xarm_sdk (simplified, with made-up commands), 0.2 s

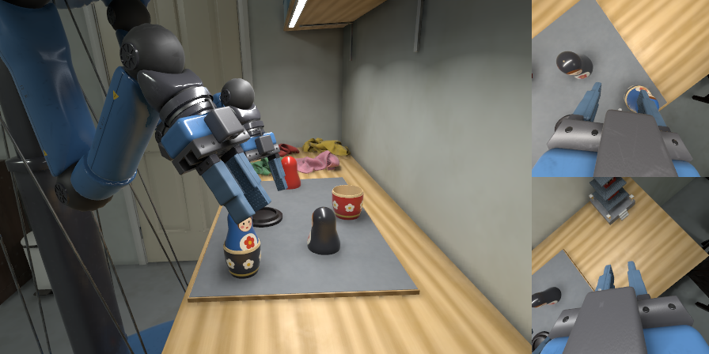R 460 -436 296, 51 -29 -81, -50 -87 0, 28. L 474 -133 200, 27 -30 -91, -73 -68 1, 66. Base. Camera 498 -786 449, -4 95 -32, 100 3 -6
right.set_servo_cartesian([460.3, -435.7, 295.8, 179.9, -35.8, -29.7])
right.set_gripper_position(251)
left.set_servo_cartesian([473.8, -133.5, 199.6, 179.6, -23.8, -46.7])
left.set_gripper_position(601)
base.move(0.0, 0.0, 0.0)

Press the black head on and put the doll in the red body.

left.set_servo_cartesian([515.3, -114.3, 184.7, 180.0, -22.0, -34.4])
left.set_gripper_position(665)
base.move(-0.1, -0.1, 0.0)
